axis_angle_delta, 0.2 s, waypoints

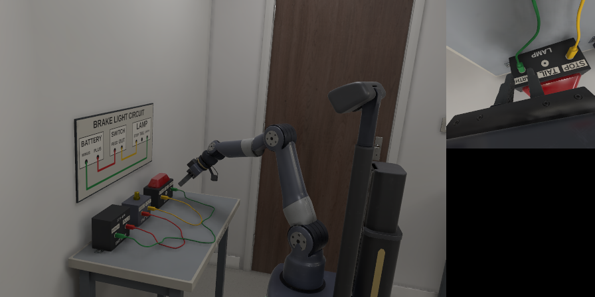R 619 -249 934, 67 1 -74, 0 100 1, 26. Base. Camera 100 1249 1461, 22 -95 -22, -97 -24 7

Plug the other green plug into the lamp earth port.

position: -3.3 0.0 3.4; rotation: 0.17 0.98 0.08 0.1
base: 0.0 0.0 0.0
